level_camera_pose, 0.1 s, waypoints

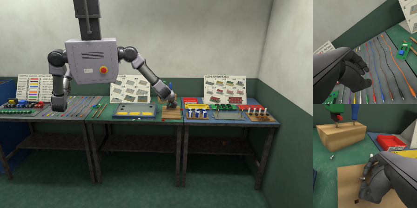R 114 808 1740, -31 93 18, 65 7 76, 7, tips 16 29 108, 22 59 110, 5 43 74, -11 40 66, -27 38 60. L -782 591 1640, 0 100 0, 19 0 -98, 19, tips 15 -30 124, 22 -63 125, 5 -64 125, -12 -63 122, -32 -65 109. Base. Camera 1599, 0 40 92, 100 1 0
R528702685469593518565507576007t500500500i500500500m500500500r500500500l500500500 L304648660500600500519500402019t500500500i500500500m500500500r500500500l500500500 B500500500

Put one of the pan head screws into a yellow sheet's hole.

R528703685469593518565507576004t499501500i500494500l500500499 Lr500501500l500501500
